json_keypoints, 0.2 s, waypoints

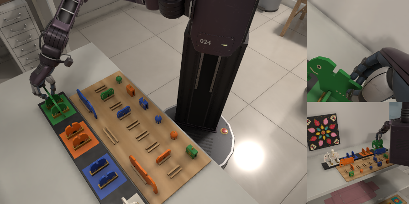R 388 -522 903, 8 6 -100, 83 -56 4, 13, tips 13 26 104, 20 53 105, 5 51 105, -8 34 55, -18 33 50. Base. Camera 791 -8 1536, -59 -19 -79, -29 96 -1
{"arm": {"points": [378.3, -529.0, 1022.0, 374.3, -513.0, 902.0, 401.9, -531.7, 903.2], "thumb": [12.6, 26.0, 104.2], "index": [19.7, 52.7, 105.2], "middle": [5.1, 51.4, 105.2], "ring": [-8.3, 33.9, 55.3], "little": [-18.0, 32.5, 50.4]}, "base": [0.0, 0.0, 0.000]}

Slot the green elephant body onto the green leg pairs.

{"arm": {"points": [377.7, -528.9, 1012.6, 377.2, -515.3, 892.7, 398.3, -529.7, 893.7], "thumb": [12.6, 30.0, 104.2], "index": [19.7, 47.7, 105.2], "middle": [5.1, 46.4, 105.2], "little": [-17.9, 32.5, 50.5]}}
